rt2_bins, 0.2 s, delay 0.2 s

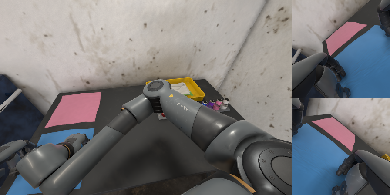R 419 151 817, 1 1 -100, 96 -27 1, 33, tips 17 14 124, 24 57 125, 6 71 125, -13 49 121. L 468 333 817, 2 0 -100, -96 26 -2, 27, tips 17 -16 123, 25 -63 125, 6 -57 125, -13 -49 121. Base. Camera 126 -32 1312, 68 -28 -68, -38 -92 0

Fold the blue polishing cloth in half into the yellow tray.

0 128 128 128 128 128 128 181 128 128 128 127 126 128 128 128 128 128 128 128 128 128 128 128 128 128 196 128 126 128 128 128 128 128 128 128 128 128 128 128 128 128
